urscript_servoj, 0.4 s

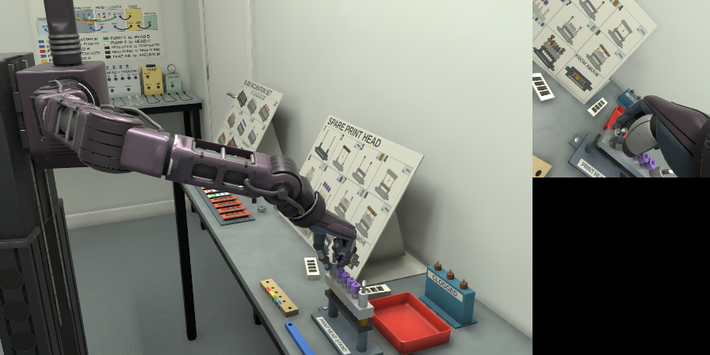R joints 95 64 -113 70 111 -35 -19, 580 -401 118, 3 1 -100, 96 27 3, 7, tips 12 28 104, 20 49 105, 6 47 106, -9 36 47, -18 36 43. Torso joints 712. Base. Camera 420 -1202 559, 5 94 -33, 100 -7 -3
servoj([1.6540, 1.1131, -1.9744, 1.2141, 1.9376, -0.6180, -0.3337])
rq_move(232)
set_thumb([0.012, 0.028, 0.104])
set_index([0.020, 0.049, 0.105])
set_middle([0.006, 0.047, 0.106])
set_ring([-0.009, 0.036, 0.047])
set_little([-0.018, 0.036, 0.043])
set_torso([0.712])
set_base([0.000, 0.000, 0.0000])

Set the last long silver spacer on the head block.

servoj([1.6436, 1.1100, -1.9712, 1.2072, 1.9429, -0.6117, -0.3410])
rq_move(240)
set_thumb([0.012, 0.029, 0.104])
set_ring([-0.009, 0.035, 0.047])
set_base([0.000, 0.000, 0.0001])
